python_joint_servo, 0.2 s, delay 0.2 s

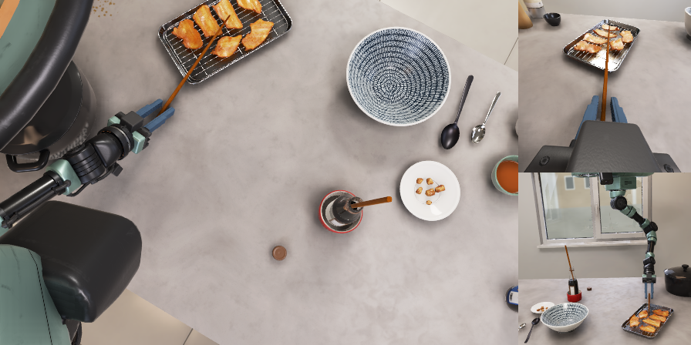R joints -158 54 136 94 -4 -8 -41, 191 372 20, 60 49 -63, 63 -77 0, 22. Torso joints 828. Camera 318 14 1019, 4 16 -99, 96 -26 -1
arm.servo_j([-2.756, 0.947, 2.381, 1.648, -0.074, -0.146, -0.723])
arm.gripper.move(0.022)
torso.move(0.828)

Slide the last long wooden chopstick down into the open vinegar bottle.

arm.servo_j([-2.756, 0.946, 2.381, 1.645, -0.073, -0.145, -0.723])
arm.gripper.move(0.000)
